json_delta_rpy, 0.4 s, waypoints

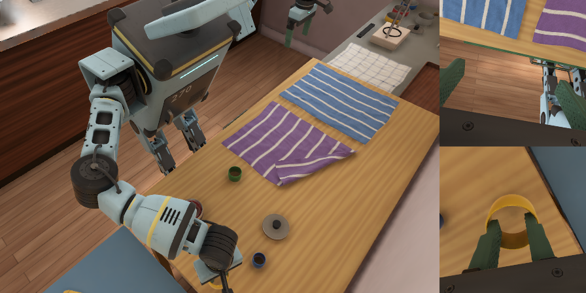R 592 -380 923, 0 0 -100, -34 -94 0, 30. L 269 406 1147, 0 0 -100, 0 -100 0, 110. Base. Camera 741 -546 1745, -42 47 -78, 73 68 1

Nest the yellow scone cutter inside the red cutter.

{"right": {"position": {"x": -75.5, "y": 33.2, "z": 24.1}, "rotation": {"roll": 0.0, "pitch": 0.1, "yaw": 0.0}, "grip": 0.30}, "left": {"position": {"x": -0.5, "y": -0.2, "z": 0.3}}}
